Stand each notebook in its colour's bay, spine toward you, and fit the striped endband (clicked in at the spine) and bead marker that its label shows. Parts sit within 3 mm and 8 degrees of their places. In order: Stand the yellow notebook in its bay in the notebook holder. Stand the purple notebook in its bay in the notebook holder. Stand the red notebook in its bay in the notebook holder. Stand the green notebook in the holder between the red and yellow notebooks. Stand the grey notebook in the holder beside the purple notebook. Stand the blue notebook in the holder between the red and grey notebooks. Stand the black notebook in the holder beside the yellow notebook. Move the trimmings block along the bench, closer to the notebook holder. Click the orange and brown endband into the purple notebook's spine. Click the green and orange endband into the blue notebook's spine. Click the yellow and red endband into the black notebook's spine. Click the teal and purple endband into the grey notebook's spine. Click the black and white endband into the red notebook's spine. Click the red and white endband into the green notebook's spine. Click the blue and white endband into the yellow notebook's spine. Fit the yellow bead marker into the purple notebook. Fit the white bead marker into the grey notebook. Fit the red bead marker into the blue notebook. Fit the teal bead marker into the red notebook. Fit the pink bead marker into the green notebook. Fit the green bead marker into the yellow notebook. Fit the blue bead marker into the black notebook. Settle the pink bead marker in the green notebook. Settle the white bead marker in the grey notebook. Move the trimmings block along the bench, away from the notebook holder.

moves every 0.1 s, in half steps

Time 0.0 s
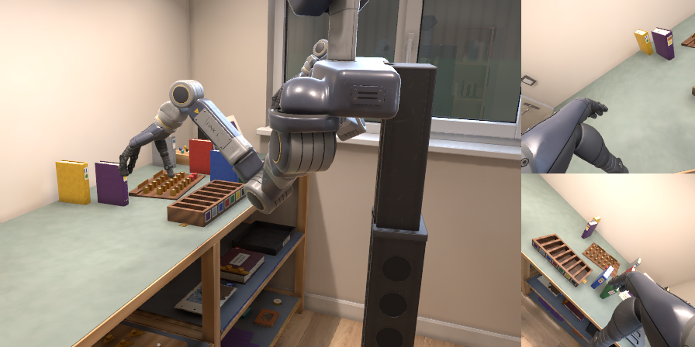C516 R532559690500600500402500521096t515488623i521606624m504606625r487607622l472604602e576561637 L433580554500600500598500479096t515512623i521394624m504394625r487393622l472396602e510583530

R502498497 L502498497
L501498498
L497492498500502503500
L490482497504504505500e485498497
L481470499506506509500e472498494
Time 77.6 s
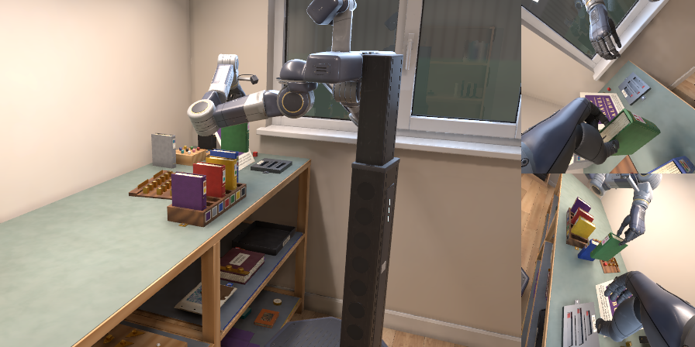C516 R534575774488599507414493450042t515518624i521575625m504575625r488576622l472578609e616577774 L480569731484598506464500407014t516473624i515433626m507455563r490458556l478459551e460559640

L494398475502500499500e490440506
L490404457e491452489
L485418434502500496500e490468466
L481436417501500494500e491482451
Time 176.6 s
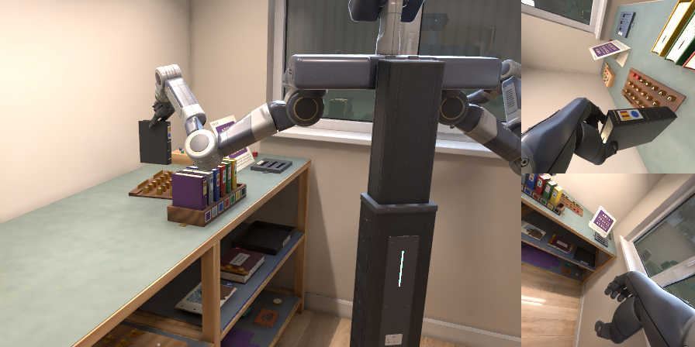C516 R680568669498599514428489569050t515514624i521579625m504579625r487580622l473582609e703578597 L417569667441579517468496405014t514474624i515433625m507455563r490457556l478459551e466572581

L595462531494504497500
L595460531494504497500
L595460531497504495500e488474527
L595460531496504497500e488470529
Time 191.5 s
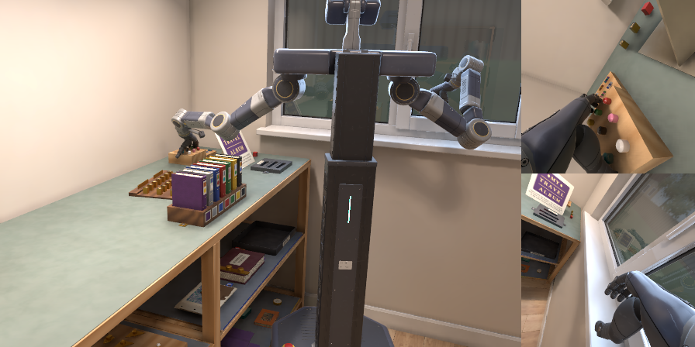C516 R688568761500599514440489580050t515514624i521579625m504579625r487580622l473582609e699578687 L418632812471594518462506408096t512534608i521374611m504374612r487379613l472384594e470582724

hold
hold
L502506500502500498500t501497502i500501501l500499499
L502498496500500498500t500500501i500499500m500499500l500500501
L504496496494500496500t500501499i500498499m500498499r500498499l500499499
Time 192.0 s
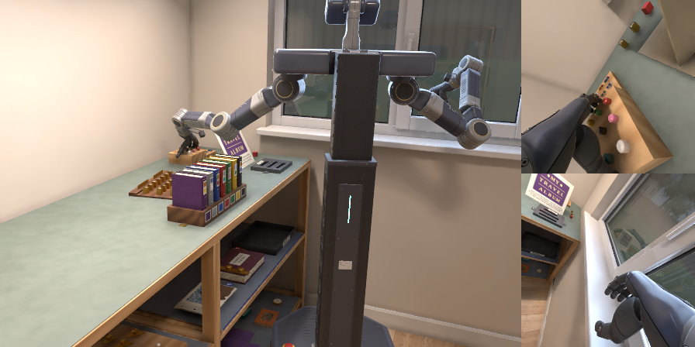C516 R688568761500599514441489580050t515514624i521579625m504579625r487580622l473582609e699578687 L418632812471594517462505408096t512535608i521374611m504374611r487379613l472384594e470582723

L508496496486500494500t500503496i500497497m500496497r500497497l500497497
L512498496482500493500t500503497r500497497
L510500496482500493500t500502498
L506504498488500494500i500499499l500499499
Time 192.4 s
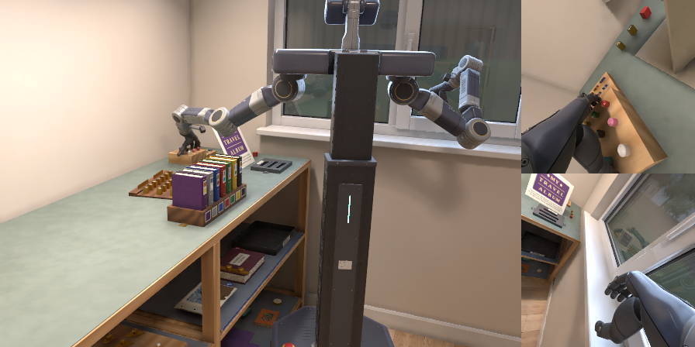C516 R688568761500599514441489580050t515514624i521579625m504579625r487580622l473582609e699578687 L420632811476597505462495408096t512537606i521371608m504370609r487375610l471381591e469577728

L502504498
L500502498t501500500i500499499r500493494l498493492
Ll498494493
Lm500499500r501495496
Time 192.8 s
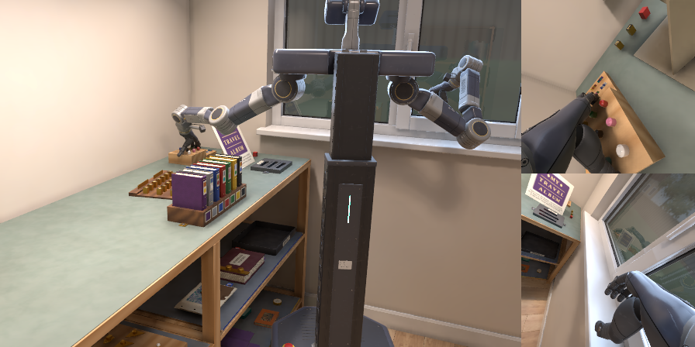C516 R688568761500599514440489580050t515514624i521579625m504579625r487580622l473582609e699578687 L420633811477597503462494408096t513537606i521370607m504370608r487370606l470376585e469576729

Lt502496504i500505504m500504503r501506505l502505505
Lt502488510i500513511m500512510r501513510l502510510
Lt502488510i500513510r500513510l502509510
Lt501496504i500499499m500512509r500511508l501508508
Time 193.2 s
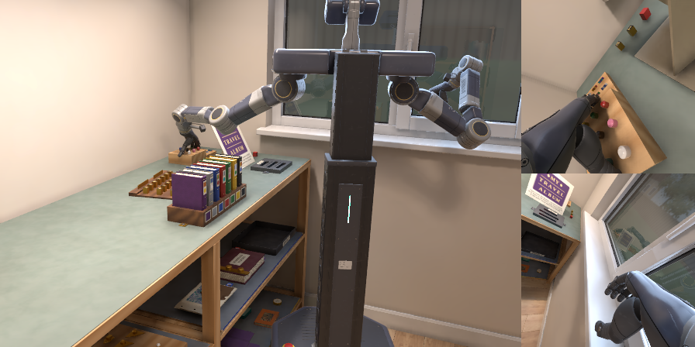C516 R688568761500599514441489580050t515514624i521579625m504579625r487580622l473582609e699578687 L421632812477597504462494408096t514533611i521374612m504378616r488379613l471384593e469576729

Lt501497501i499506502m500498498r500501500l500501501
Lt501496501r500502500
L498506494500500500500t501493504i500509505m500500498r500503501l500501500
Li500506504m500503501r500501500
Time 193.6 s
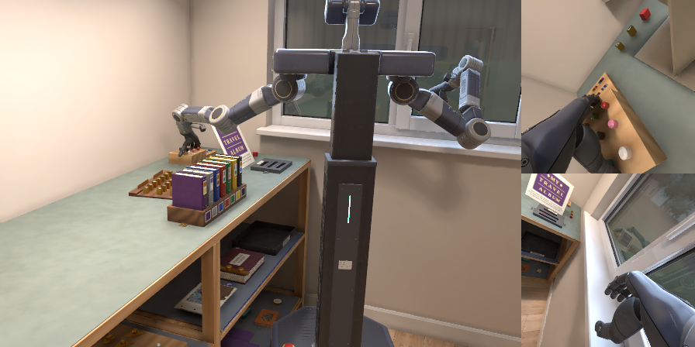C516 R688568761500599514441489580050t515514624i521579625m504579625r487580622l473582609e699578686 L421632812477597504462494408096t514532610i521377612m504377615r488379613l472388597e469576729

hold
Lr500501500
L498506494t500496502i500507504r500501500
L500500498
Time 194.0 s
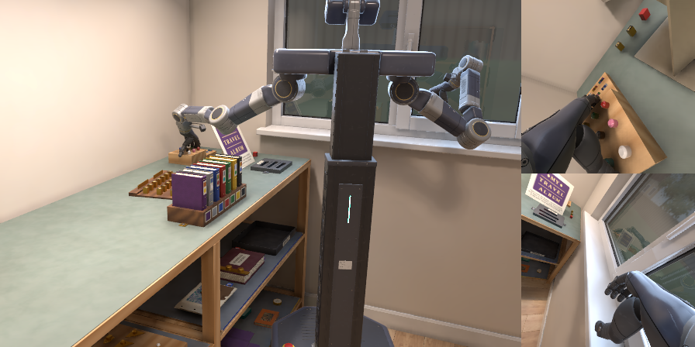C516 R688568761500599514440489580050t515514624i521579625m504579625r487580622l473582609e699578687 L421632811477597503462494408096t515529613i521375612m504377615r487378612l473390598e469576729

Lt499499500i500509505m500504501
hold
hold
hold
L500500498t499500500r501501500
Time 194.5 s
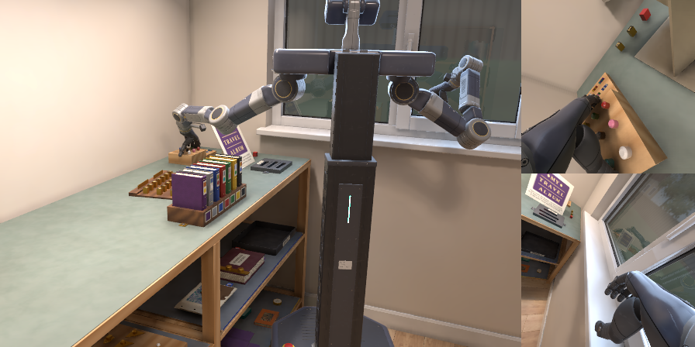C516 R688568761500599514440489580050t515514624i521579625m504579625r487580622l473582609e699578687 L421632812477597503462494408096t514529613i521377613m504378615r488378612l473390598e469576729

hold
L500500498
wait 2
Lt500499500i500503502m500501501l500498499
Lt501500500i500501500m500501500l500499500
Lt500501499i500499499m500498499r500498499l500499499
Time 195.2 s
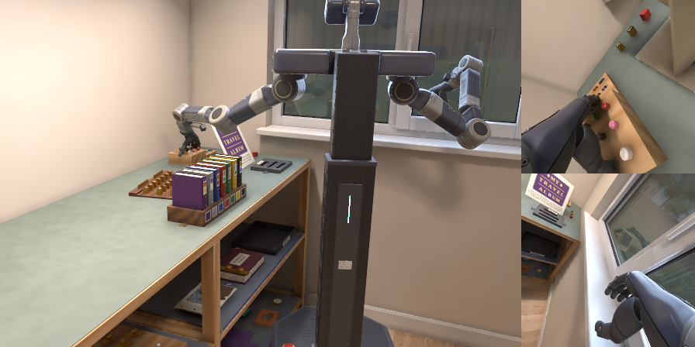C516 R688568761500599514441489580050t515514624i521579625m504579625r487580622l473582609e699578687 L421632812477597503462494408096t514531611i521377613m504379616r488379612l472389598e469576729

Lt500502498i500497497m500497497r500497497l500498499
Lt500501498m500497497r500496497l500497497
Lt500501498m500498498
Lt501494505m500508507r499507506l499503502
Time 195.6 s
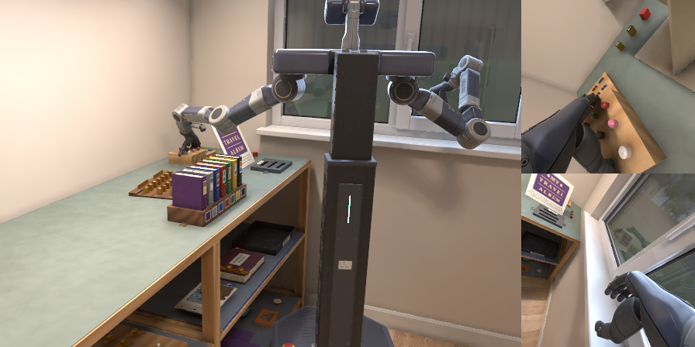C516 R688568761500599514440489580050t515514624i521579625m504579625r487580622l473582609e699578687 L421632811477597503462494408096t514533609i521374610m504375613r488375609l473388596e469576729

Lt501489509m500511509r499511508
Li500499500m500512509r499511508
Lt501492505i500503502m500501498r500501500l500493495
Lt501485506i500509505m500503497
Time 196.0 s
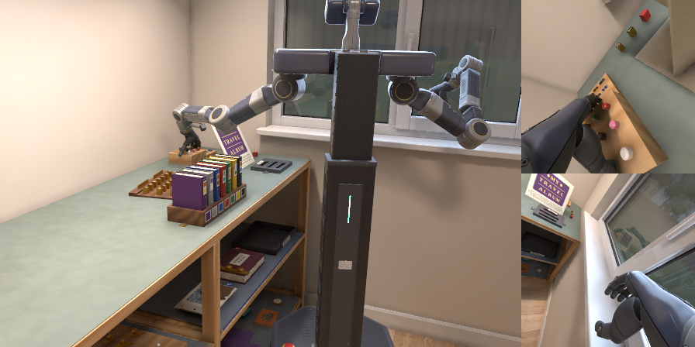C516 R688568761500599514440489580050t515514624i521579625m504579625r487580622l473582609e699578687 L421631812477597504461494408096t514530614i521374610m504379619r487380614l472390598e469576729

Lt501475509i500514506m500506498r501499499
Lt501477509m500509501r501505502
Lt501475510i499515508m500514505r500506503l500502502
Lr500507503
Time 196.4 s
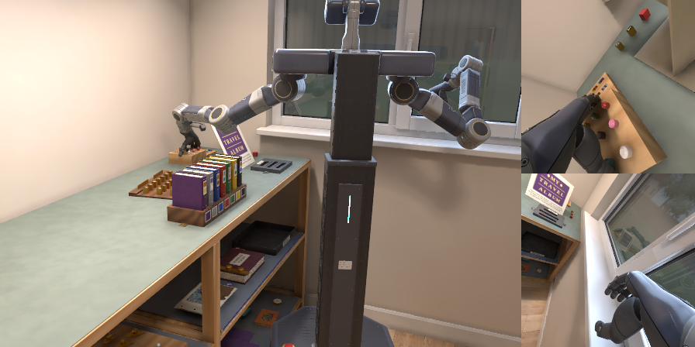C516 R688568761500599514440489580050t515514624i521579625m504579625r487580622l473582609e699578687 L421632812476597503462493408096t514528614i521378612m504379615r488379613l472385594e469576729

Li499513507m500512505r500505502
Lt501474510m500511503
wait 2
L498506496
L498508494
L498506494
L498502494
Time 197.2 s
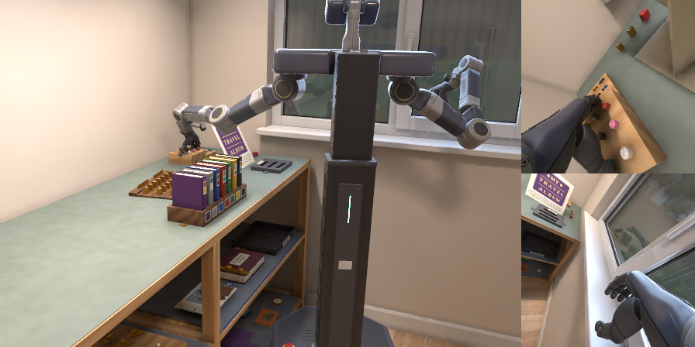C516 R688568761500599514441489580050t515514624i521579625m504579625r487580622l473582609e699578687 L421631812476597503461493408096t514528614i521378613m504379617r487379613l472387596e469576729

L498498494t500476509i500513506r501504502
L498494494
L498492494
L498492494
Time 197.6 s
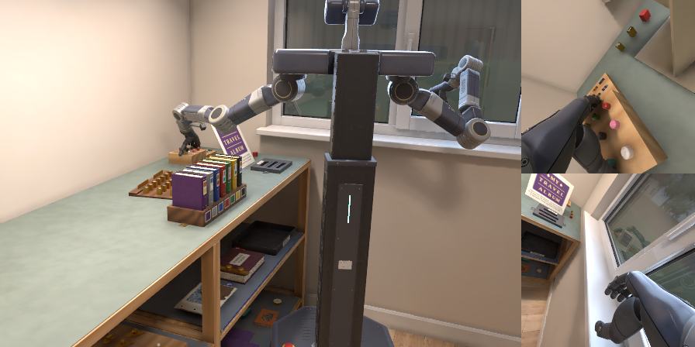C516 R688568762500599514441489580050t515514624i521579625m504579625r487580622l473582609e699578686 L421631812476597502462493408096t514527614i521379614m504379617r488380613l472387596e469576729

Lt500477509r500505502
L500492496
hold
hold
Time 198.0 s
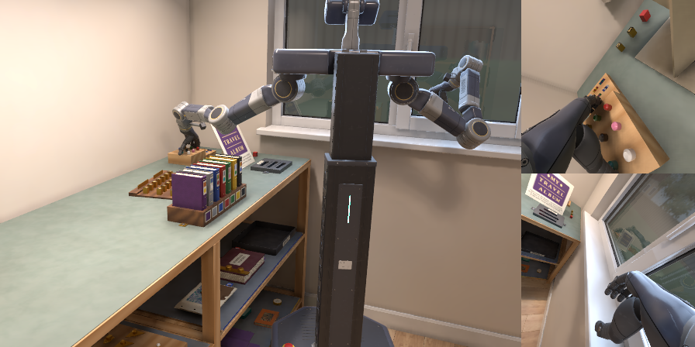C516 R688568761500599514440489580050t515514624i521579625m504579625r487580622l473582609e699578686 L421630812476597502462492408096t512522617i521383616m504383618r488382614l472387596e468575729

Lt504474508i499512505m500509503l500502502
Lt505477506m500509503
Lt505477506i499512505l500503502
Lt505477505i499514505m500511503l500503502
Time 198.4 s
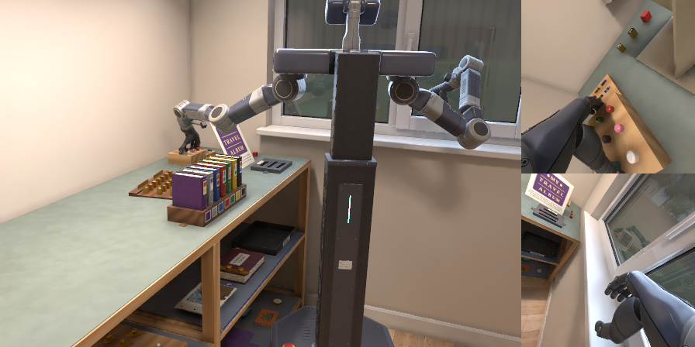C516 R689568761500599514441489580050t515514624i521579625m504579625r487580622l473582609e699578686 L421629812475597501462491408096t511515620i521384617m504384619r488384615l472389598e468575729

L496510492t500481505i499511504m500508503l500501501
Lt499494502i500503501m500502501l500499499
L496510490t501501500i500498499m500498499r500499499l500497498
L496518486510500498500t501503499i500497498m500497498r500497498l500497497
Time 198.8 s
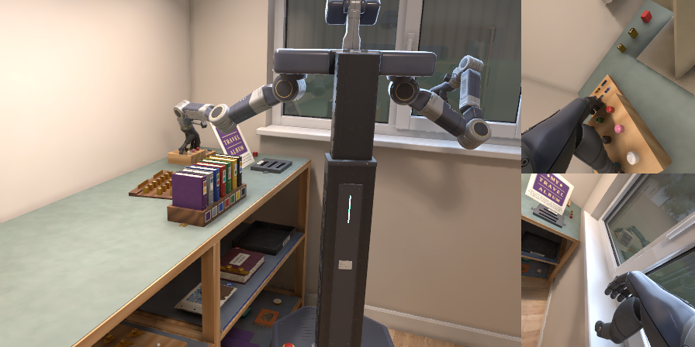C516 R689568761500599514441489580050t515514624i521579625m504579625r487580622l473582609e699578686 L421629812475597501462492408096t510516620i521384617m504384619r488384615l472390599e468575729

L498526484512502502500t505505498i500496497m500496497r500496497l500495496
L499532480512502502500t502503498i500496496m500496496r500495497l500494495
L500536482510502500500t509512490i500490492m500493493r500491494l498489489
L498536486t510514487i500489491m500492492r500491493l498491491
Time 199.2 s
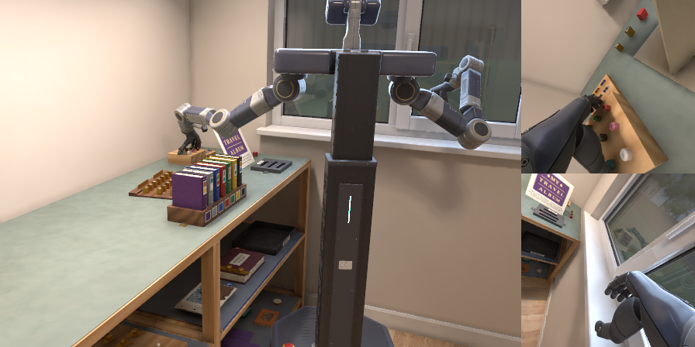C516 R689568761500599514441489580050t515514624i521579625m504579625r487580622l473582609e699578687 L421630810471595507461495408096t504524616i521377612m504377614r488378611l472383593e469580724

L498534490t510512488i500490492m500490491r500492494
Lt506505492i500495495m500492492r500495496l499496495
L502506498504500498500t507502496i500499500m500497498l499497496
Lt505495506i500511510m500509509r500508507l502508508
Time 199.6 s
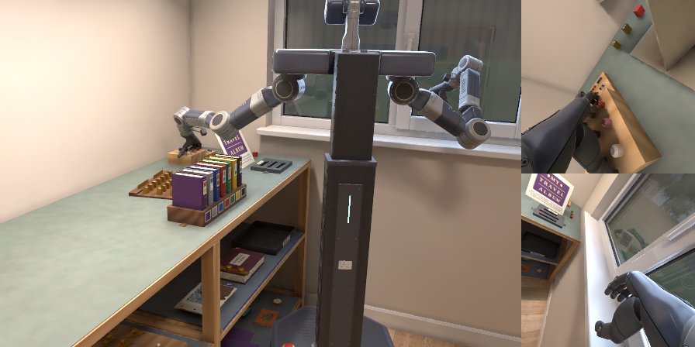C516 R688568761500599514440489580050t515514624i521579625m504579625r487580622l473582609e699578687 L421634809472596508461497408096t512535606i521366603m504367605r488369604l470378587e470581724

Lt503489510i500515513m500515513r500512510l502510510
Li500511509r500512510l501505505
Lt503494506i500504502m500506504r500501500l500499499
Lt503496502i500505502m500498497r500502501
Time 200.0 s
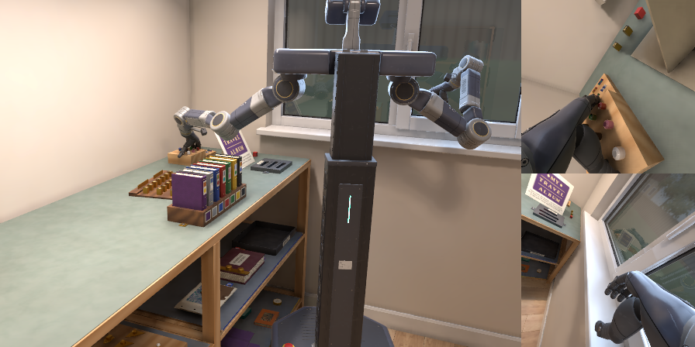C516 R689568761500599514441489580050t515514624i521579625m504579625r487580622l473582609e699578687 L421633810473596509461498408096t513535609i521373611m504377616r488377612l472386595e470581724

L500514494r500503501
Lt502497501r500502501
Lm500501500
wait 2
Lt503495503i501504502r500501500 E508499
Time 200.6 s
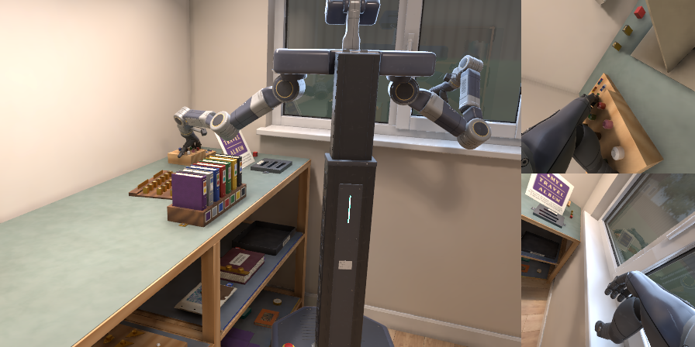C516 R688568761500599514441489580050t515514624i521579625m504579625r487580622l473582609e699578687 L421633810473596509461498408096t512535607i521373610m504376613r488377611l472385594e470581724

E531498
E565496
Lt503495504r500499500 E597494
E619493
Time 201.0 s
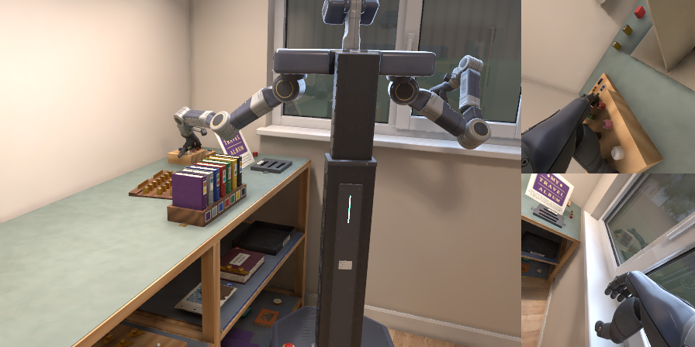C516 R688568761500599514440489580050t515514624i521579625m504579625r487580622l473582609e699578687 L421633810472596509461497408096t512535607i521374609m504376613r487376611l472385594e470581724

E624492
Lr500503501 E613493
E586495
hold
